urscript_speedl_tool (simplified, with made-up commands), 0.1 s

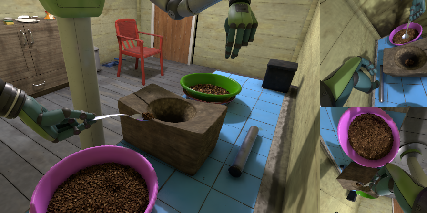R -152 256 392, 89 3 46, -7 100 6, 0, tips 15 40 124, 17 51 125, 6 45 63, -10 43 56, -22 42 51. L 213 142 607, 1 100 0, 11 0 99, 23, tips 15 -28 125, 23 -66 126, 6 -66 125, -10 -40 66, -21 -39 59. Camera 448, 2 48 87, 100 -4 0

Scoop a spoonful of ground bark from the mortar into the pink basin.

right: speedl(in_tool([0.047, -0.005, -0.125, -0.37, 0.10, -0.14]), a=5)
right: rq_move(254)
right: set_thumb([0.000, 0.000, 0.000])
right: set_index([0.000, 0.000, 0.000])
right: set_middle([0.000, 0.000, 0.000])
right: set_ring([0.000, 0.000, 0.000])
right: set_little([0.000, 0.000, 0.000])
left: speedl(in_tool([0.000, 0.000, 0.000, 0.00, 0.00, 0.00]), a=5)
left: rq_move(193)
left: set_thumb([0.000, 0.000, 0.000])
left: set_index([0.000, 0.000, 0.000])
left: set_middle([0.000, 0.000, 0.000])
left: set_ring([0.000, 0.000, 0.000])
left: set_little([0.000, 0.000, 0.000])
